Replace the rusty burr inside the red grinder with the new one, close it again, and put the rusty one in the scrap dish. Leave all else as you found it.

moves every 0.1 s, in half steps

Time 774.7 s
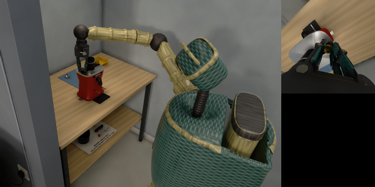C535 R427690578500600500402500483022e543650608

R500500500500398500500
R500500500500398500500e498516503
R498500499500398500500
R498500499500404500500
R500500500500422500500
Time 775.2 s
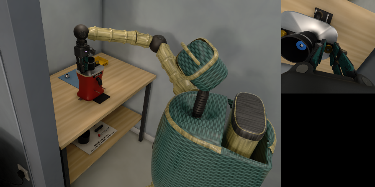C535 R427690578500600500453500412022e542653608

R498500499500444500510
R498500499500472500508
hold
hold
R501494498500510500500
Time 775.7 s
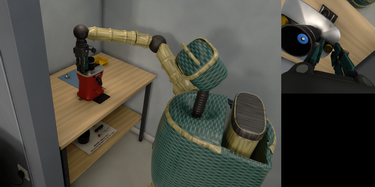C535 R427690578500600500469500405030e542653608

R500482497500536500500
R496476495500564500500e496488495
R497482493500588500500e494492495
R498490496501600498500
R500496500500604500500
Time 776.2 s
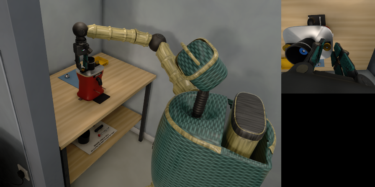C535 R427686577500600500420500440030e541650607

R501496498500606500500
R501498498500606500500
R498498499500604500500
R498500499500604500500e500490497
R501500498500604500500
